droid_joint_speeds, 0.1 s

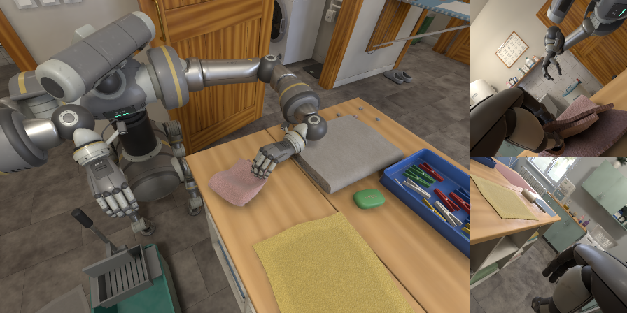R joints 151 38 -87 135 -120 86 -93, 634 -30 112, 20 4 -98, 96 20 21, 30, tips 13 18 104, 17 61 106, 3 60 105, -11 61 103, -23 63 92. L joints -53 99 92 94 163 -71 -89, 645 296 56, 6 -60 -80, -8 80 -60, 5, tips 13 -26 106, 19 -43 106, 3 -43 107, -11 -39 102, -23 -42 92. Torso joints 67. Camera 982 64 563, -60 30 -74, 44 90 0

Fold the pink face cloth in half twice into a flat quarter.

[0.00, 0.00, 0.00, 0.00, 0.00, 0.00, 0.00, 0.63, 0.000, 0.000, 0.000, 0.000, 0.000, 0.000, 0.000, 0.000, 0.000, 0.000, 0.000, 0.000, 0.000, 0.000, 0.000, 0.11, -0.05, 0.03, 0.12, -0.02, 0.03, 0.16, 1.00, 0.009, -0.064, -0.018, 0.000, 0.000, 0.000, 0.005, -0.008, -0.017, 0.000, 0.000, 0.000, 0.000, 0.000, 0.000, 0.000]
